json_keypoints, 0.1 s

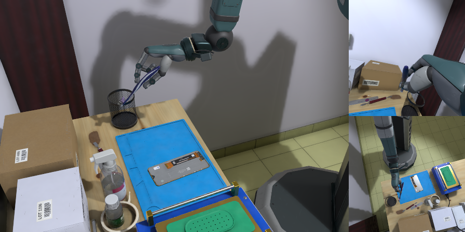R 614 324 209, 41 53 -74, 87 4 50, 2, tips 15 34 124, 16 59 125, 6 44 69. Camera 265 1064 720, 26 -74 -61, -95 -31 -3
{"arm": {"points": [565.1, 260.3, 298.1, 604.4, 323.5, 203.3, 623.8, 324.3, 214.5], "thumb": [14.5, 34.0, 124.4], "index": [16.0, 59.1, 125.3], "middle": [6.3, 43.8, 68.6]}}

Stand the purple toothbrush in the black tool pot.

{"arm": {"points": [596.9, 229.9, 314.2, 634.3, 295.8, 220.6, 652.4, 294.0, 228.8], "thumb": [14.0, 38.0, 123.4], "index": [16.6, 54.8, 124.0], "middle": [6.2, 43.7, 68.7]}}
